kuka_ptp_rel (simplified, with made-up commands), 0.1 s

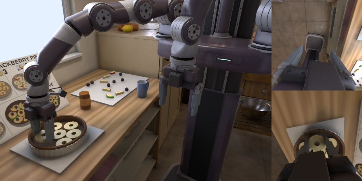R joints 21 88 -4 48 3 43 -33, 589 -386 76, 9 1 -100, 17 -99 1, 54. L joints -33 21 35 101 0 22 33, 350 2 213, 0 0 -100, 0 -100 0, 94. Torso joints 846. Base. Camera 849 201 502, -74 -53 -42, -59 81 0

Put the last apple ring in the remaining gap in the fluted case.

R: PTP_REL {A1 -0.13, A2 0.15, A3 0.21, A4 0.13, A5 0.01, A6 -0.49, A7 0.11}
R: GRIP(50.4)
